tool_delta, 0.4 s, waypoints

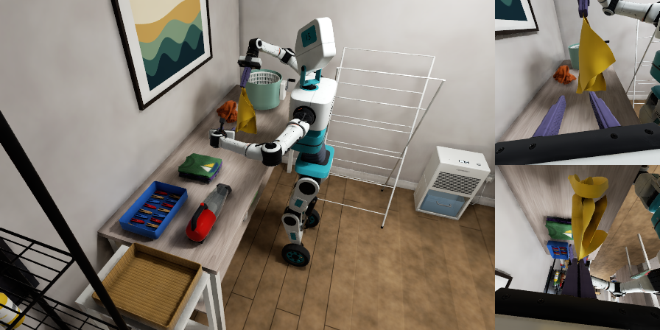R -30 692 1595, -29 68 -68, 92 0 -39, 2. L -112 864 1402, 15 34 93, 99 0 -16, 55. Base. Camera 1111, 0 62 78, 100 0 0

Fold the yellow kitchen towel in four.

R503467500510501509502 L508488503512500496497 B500500500
